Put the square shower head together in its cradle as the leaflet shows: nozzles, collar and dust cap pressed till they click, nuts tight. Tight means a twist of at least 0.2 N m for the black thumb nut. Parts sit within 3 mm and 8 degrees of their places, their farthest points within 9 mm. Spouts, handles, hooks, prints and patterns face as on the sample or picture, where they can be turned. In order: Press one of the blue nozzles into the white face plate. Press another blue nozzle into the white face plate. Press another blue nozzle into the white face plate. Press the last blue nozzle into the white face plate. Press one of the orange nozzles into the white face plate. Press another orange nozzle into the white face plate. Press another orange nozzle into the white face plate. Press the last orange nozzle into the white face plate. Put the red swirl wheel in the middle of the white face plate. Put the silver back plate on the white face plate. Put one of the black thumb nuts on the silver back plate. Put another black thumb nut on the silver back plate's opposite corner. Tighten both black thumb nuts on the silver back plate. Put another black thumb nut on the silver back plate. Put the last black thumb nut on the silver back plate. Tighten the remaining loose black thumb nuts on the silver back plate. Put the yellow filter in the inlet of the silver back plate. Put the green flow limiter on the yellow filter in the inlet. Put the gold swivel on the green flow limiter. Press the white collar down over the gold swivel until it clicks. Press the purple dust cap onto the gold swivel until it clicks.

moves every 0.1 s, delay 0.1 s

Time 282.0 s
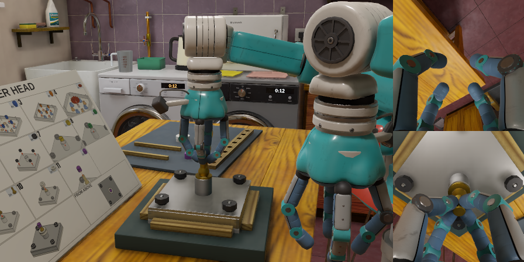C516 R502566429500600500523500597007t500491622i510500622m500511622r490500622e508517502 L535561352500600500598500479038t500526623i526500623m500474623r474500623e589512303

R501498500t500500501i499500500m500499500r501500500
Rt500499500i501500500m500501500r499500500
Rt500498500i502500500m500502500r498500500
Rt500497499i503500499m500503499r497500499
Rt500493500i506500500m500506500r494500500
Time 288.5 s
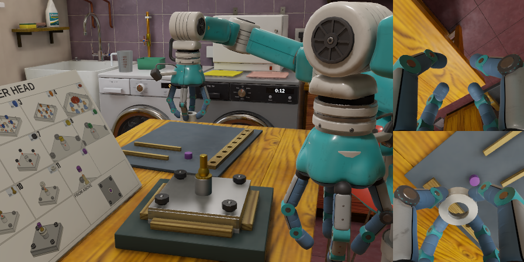C516 R493563502500600500523500597034t500476622i523500622m500524622r476500622e531517564 L535561352500600500598500479038t500526623i526500623m500474623r474500623e590512303

R507492448
R507492447
R506492446
R506492446
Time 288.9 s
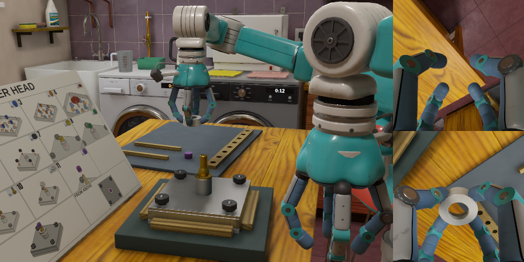C516 R496560479500600500523500597034t500476622i523500622m500524622r476500622e518516547 L535561352500600500598500479038t500526623i526500623m500474623r474500623e589512303

R506491447
R507491447
R507492447
R507492447
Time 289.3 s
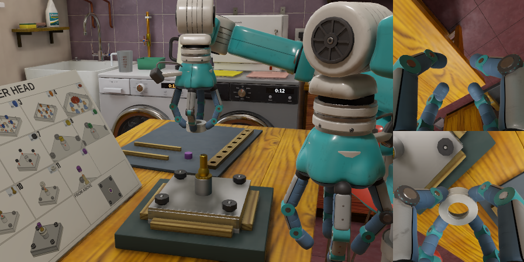C516 R499557455501600500523500597034t500476622i523500622m500524622r476500622e510514526 L535561352500600500598500479038t500526623i526500623m500474623r474500623e589512303

R506493449
R506495454
R504503469
R502510484
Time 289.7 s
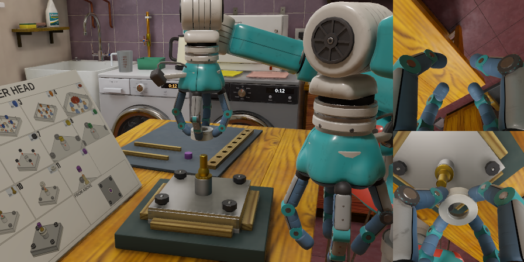C516 R501555434501600501523499597034t500476622i523500622m500524622r476500622e509512505 L535561352500600500598500479038t500526623i526500623m500474623r474500623e589512303

R501508495
hold
hold
hold
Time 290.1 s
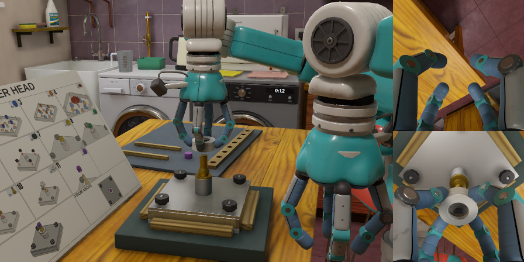C516 R502558429500600500523500597034t500476622i523500622m500524622r476500622e509514501 L535561352500600500598500479038t500526623i526500623m500474623r474500623e589512303

R500507501
R500516501
R500522501
R500523501
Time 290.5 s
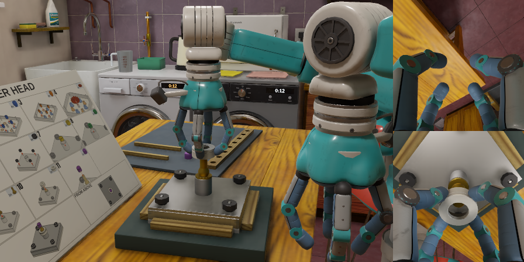C516 R501563430500600500523500597034t500476622i523500622m500524622r476500622e508516501 L535561352500600500598500479038t500526623i526500623m500474623r474500623e589512303

R501519501e498508501
R501515500e499505502
R501510500
R501508500
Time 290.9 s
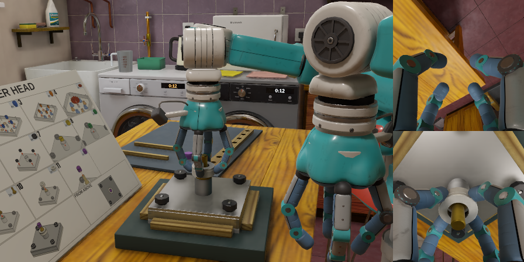C516 R501571430500600500523500597034t500476622i523500622m500524622r476500622e508519502 L535562352500600500598500479038t500526623i526500623m500474623r474500623e590512303

hold
R501500500
hold
hold
R501504501
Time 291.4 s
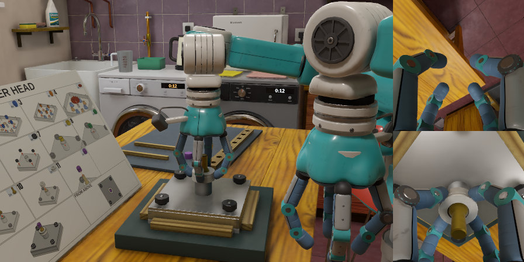C516 R502573430500600500523500597034t500476622i523500622m500524622r476500622e507521502 L535561352500600500598500479038t500526623i526500623m500474623r474500623e589512303

R501510501
R501512501
R501516502
R501516501t500525486i464500477m500465478r535500478
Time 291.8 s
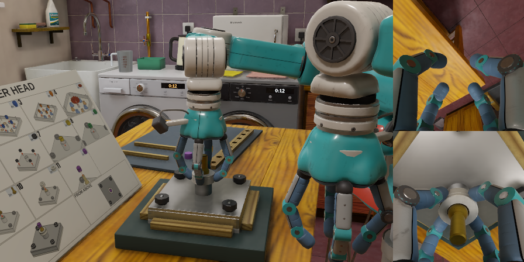C516 R501575430499600499523501597034t500476622i523500622m500524621r476500621e507521502 L536561352500600500598500479038t500526623i526500623m500474623r474500623e590512303

Rt500526485i463500475m500464476r536500476
Rt500527483i462500473m500462474r538500474
Rt500528483i461500472m500462473
R501514501t500522488i468500481m500469482r531500482
R501507501t500508497i488500496m500488496r512500496
R501501500t500499500i500500501m500500501r500500501
R501500500t500498500i502500500m500502500r499500500
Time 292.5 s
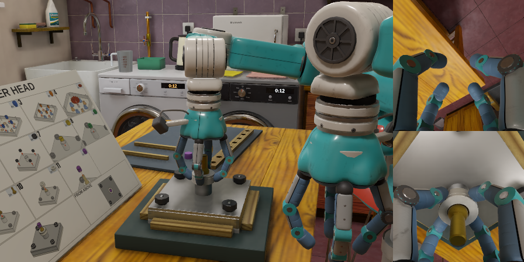C516 R501574430499600499523501597035t500476621i524500622m500524621r476500621e507522503 L536561352500600500598500479038t500526623i526500623m500474623r474500623e589512303

R501500500t500497500i502500500m500502500r498500500
Rt500496500i503500499m500503499r497500499
Rt500494501i507500501m500506501r494500501
Ri507500501m500506501r494500501
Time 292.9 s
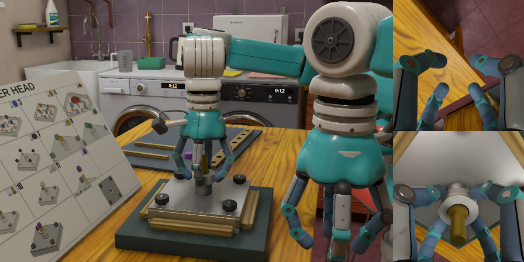C516 R501575430500600500523500597041t500472622i527500622m500527622r473500622e507522502 L535561352500600500598500479038t500526623i526500623m500474623r474500623e589512303

R501497500t500496501
R501490500
R501479501
R501466502
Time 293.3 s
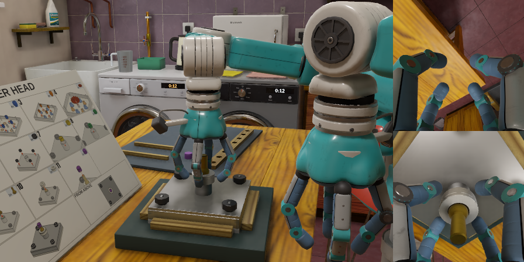C516 R502573430500600500523500597052t500467623i533500623m500532623r467500623e507521502 L535561352500600500598500479038t500526623i526500623m500474623r474500623e589512303

R500458506t500504500i496500500m500497500r503500500
R499465522i495500500m500496500r509500500
R498480539t500504500
R496495550t500504500i495500500m500496500r504500500
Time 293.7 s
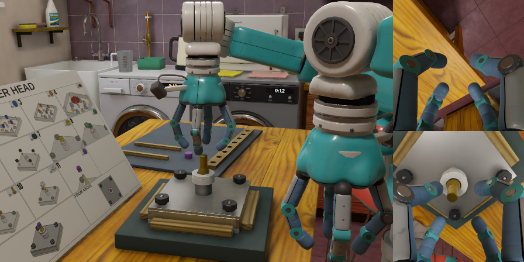C516 R501559433500600500523500597048t500470623i531500623m500531623r470500623e509513506 L535561352500600500598500479038t500526623i526500623m500474623r474500623e589512303

R495506552t500504500i495500500m500496500r503500500
R495510553t500504500i495500500m500496500
R495510553t500503500i497500500m500496500
R496510553t500510496i485500494m500486494r515500494
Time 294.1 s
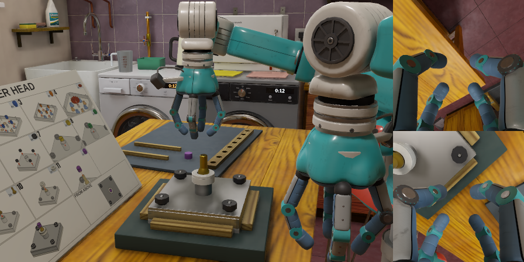C516 R499560455500600500523500597039t500474623i525500623m500527623r475500623e510515527 L535561352500600500598500479038t500526623i526500623m500474623r474500623e589512303

R496510552t500501500i499500500m500498500r501500500
R495510553t500509497i486500494m500487495r513500495
R495510553t500496502i506500503m500505503r493500503e525503543
R496510552e528500540
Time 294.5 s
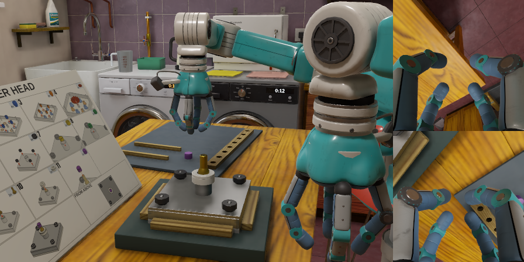C516 R496565478500600500523500597026t500480621i518500621m500519621r482500621e518518548 L535561352500600500598500479038t500526623i526500623m500474623r474500623e590512303

R496510552
R495511552
R495514550
R496523541i501500500
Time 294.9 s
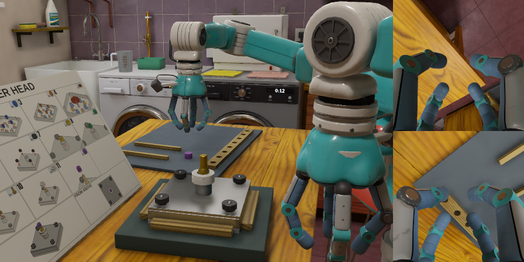C516 R494570501500600500523500597033t500477623i523500623m500523623r477500623e530519564 L535561352500600500598500479038t500526623i526500623m500474623r474500623e590512303

R498530530
R499529516
R500522505
R500512501
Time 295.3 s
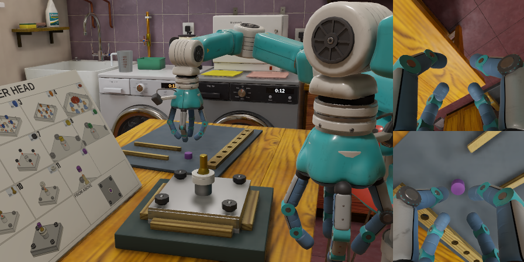C516 R492581515500600500523500597034t500476623i523500623m500523623r476500623e538522571 L535561352500600500598500479038t500526623i526500623m500474623r474500623e589512303

hold
hold
hold
R501506498
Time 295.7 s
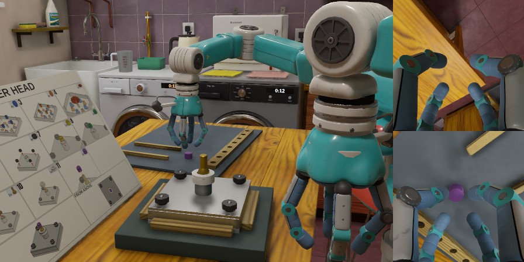C516 R492585515500600500523500597034t500476623i523500623m500523623r476500623e538523572 L535561352500600500598500479038t500526623i526500623m500474623r474500623e589512303

R501514497t500504500i496500500m500496500r504500500
R501517498t500510500i495500500r510500500
R501514500t500505500i495500500m500495500r505500500
R501508500t500505500i494500500m500495500r505500500
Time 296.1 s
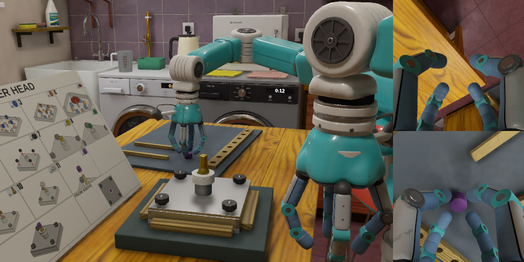C516 R492591514500600500523500597025t500482623i520500623m500520623r481500623e537525571 L535561352500600500598500479038t500526623i526500623m500474623r474500623e589512303

Rt500503500i494500500m500495500r504500500
Rt500501500i497500500m500497500r502500500
Rt500508496i488500494m500488494r512500494
Rt500517489i475500483m500475484r526500483
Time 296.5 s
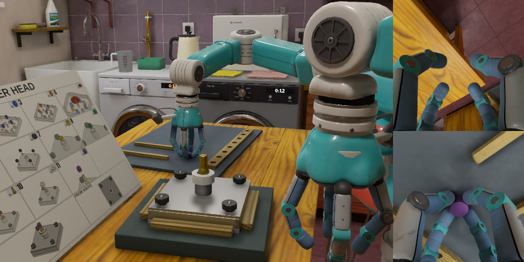C516 R492592514500600500523500597019t500485623i516500624m500517623r484500624e536526571 L535561352500600500598500479038t500526623i526500623m500474623r474500623e589512303

R501497500t500523484i468500475m500468476r533500475
R501490500t500523484i468500475m500468475r533500474
R501481500t500523484i468500474m500467474r534500473
R501468499m500467473r534500472
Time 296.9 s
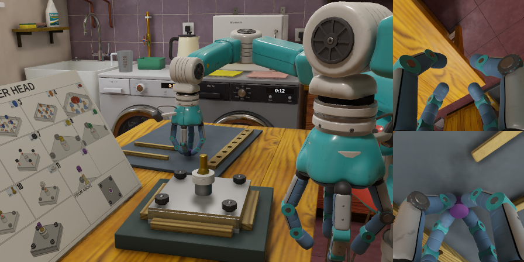C516 R492590514500600500523500597014t500487621i513500622m500514622r486500622e537525571 L535561352500600500598500479038t500526623i526500623m500474623r474500623e589512303

R501458497e502484498
R502456487
R504460474
R505470462
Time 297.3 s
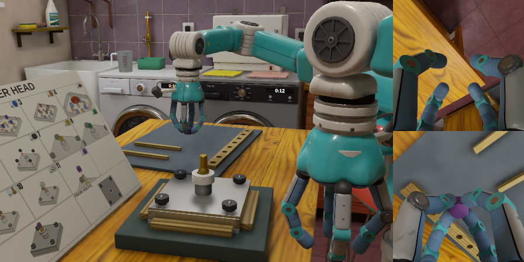C516 R493573510500600500523500597014t500487621i513500621m500514621r486500622e537520570 L535561352500600500598500479038t500526623i526500623m500474623r474500623e589512303

R505480454
R506486450
R506488449e471496464
R506489449e473494460
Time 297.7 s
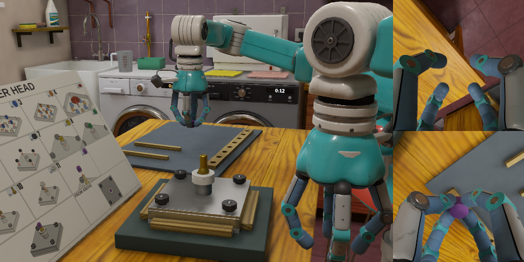C516 R495565490500600500523500597014t500487621i513500621m500514621r486500622e525518559 L535561352500600500598500479038t500526623i526500623m500474623r474500623e589512303

R506488449
R506488450
R506488449
R506489450
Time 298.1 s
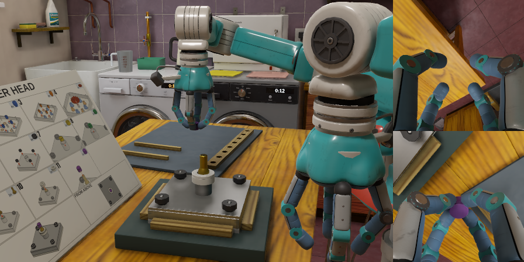C516 R497560468500600500523500597014t500487621i513500621m500514621r486500622e515516541 L535561352500600500598500479038t500526623i526500623m500474623r474500623e589512303

R506488450
R506488450
R506488450
R506489452
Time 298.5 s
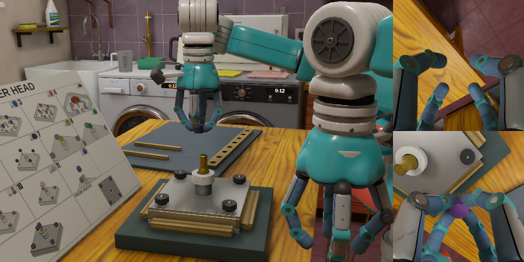C516 R500556446501600500523499597014t500487621i513500621m500514621r486500622e509513520 L535561352500600500598500479038t500526623i526500623m500474623r474500623e589512303

R506491456
R504500471
R502508485
R501508495
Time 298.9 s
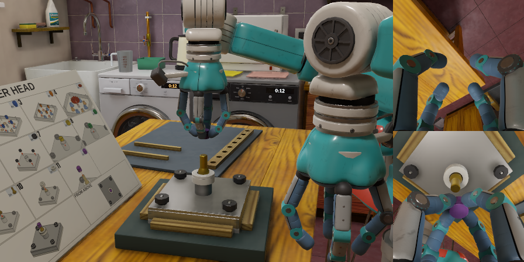C516 R502555430500600501523499597014t500487621i513500621m500514621r486500622e509511502 L535561352500600500598500479038t500526623i526500623m500474623r474500623e589512303

hold
hold
hold
R500505500t500527479i464500468m500463467r538500465
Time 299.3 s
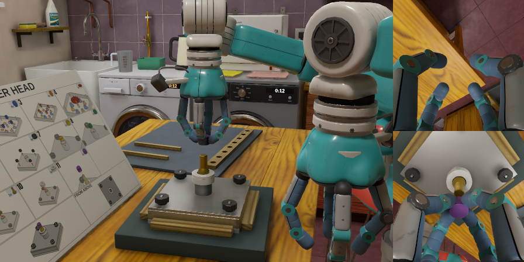C516 R502556429500600500523500597014t500487621i513500621m500514621r486500622e509513501 L535561352500600500598500479038t500526623i526500623m500474623r474500623e589512303

R500511500t500529476i461500463m500461462r540500460
R501513500t500530475i461500461m500460460r540500458
R501512500t500531472i459500456m500458455r542500453
R501511500t500532470i458500453m500457452r543500450
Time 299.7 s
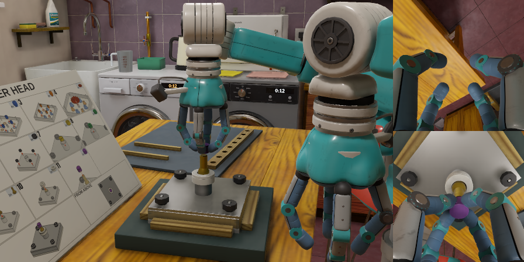C516 R502561429500600500523500597013t500488621i513500621m500514621r487500621e509515501 L535561352500600500598500479038t500526623i526500623m500474623r474500623e589512303

R501511500t500533469i458500452m500457451r543500449
R501511501
R501511501
R501515502
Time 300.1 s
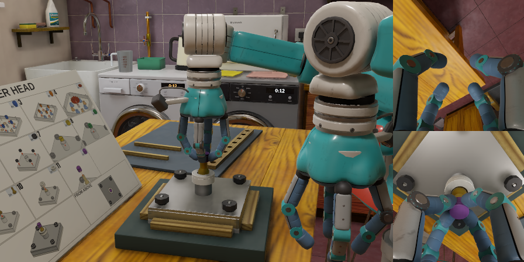C516 R502565429500600500523500597013t500488621i513500621m500514621r487500621e508517502 L535561352500600500598500479038t500526623i526500623m500474623r474500623e590512303

R500518502i458500451r542500451
R501517501
R501517501
hold
hold
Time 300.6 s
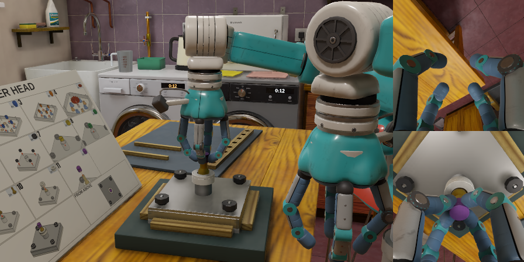C516 R502566429499600499523501597013t500488620i513500621m500514620r487500620e508518502 L536561352500600500598500479038t500526623i526500623m500474623r474500623e589512303

R501508501t500519487i472500480m500472480r528500480
R501500501t500501500i499500500m500499500r501500500
R501500500t500499500i501500500m500501500r499500500
Rt500498500i502500500m500502500r499500500
Rt500497499i502500499m500502499r498500499
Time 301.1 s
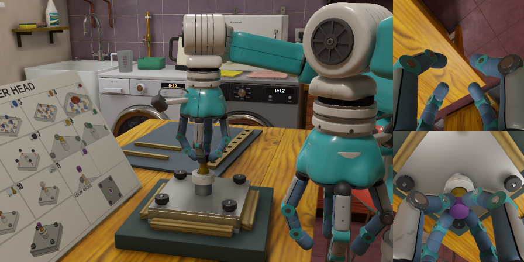C516 R502565429500600500523500597017t500486621i515500622m500516622r485500622e508517502 L535562352500600500598500479038t500526623i526500623m500474623r474500623e589512303

R501499500t500497500i502500500m500502500r498500500
R500491500t500497500i502500500m500502500r497500500
R501481501t500499500m500501500r498500500
R501469501t500498501i502500501m500501501r497500501
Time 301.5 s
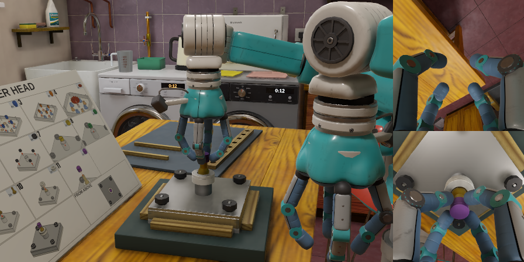C516 R502564429500600500523500597022t500483621i518500621m500518621r483500621e508517501 L535561352500600500598500479038t500526623i526500623m500474623r474500623e589512303

R501459500t500497501i503500501m500502501r497500501
R501454500t500496501i504500501m500503501r496500501
R502456500t500496501m500503501r497500501e510473496
R502465501m500503501r497500501e510475497
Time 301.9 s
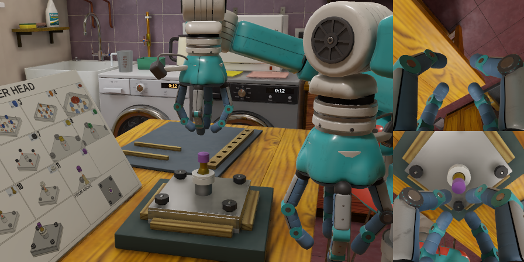C516 R502549429500600500523500597027t500480622i520500622m500520622r480500622e510509500 L535561352500600500598500479038t500526623i526500623m500474623r474500623e590512303

R502476501i502500501e509479499
R501487500t500499501
hold
hold
